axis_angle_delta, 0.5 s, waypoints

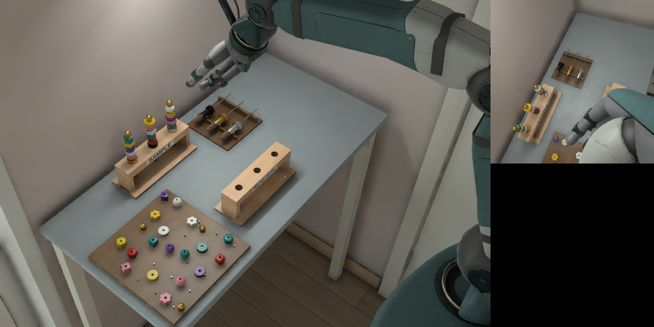R 602 184 373, 37 69 -62, 19 -71 -67, 16, tips 15 25 125, 15 69 125, 6 43 75. Base. Camera -91 673 1090, 51 -44 -74, -64 -76 2

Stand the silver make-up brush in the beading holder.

position: 5.7 -9.6 -11.1; rotation: 0.12 0.45 -0.88 34.3; gripper: 1.7; thumb: 0.0 0.0 0.0; index: 0.0 0.0 0.0; middle: 0.0 0.0 0.0
base: 0.0 0.0 0.0
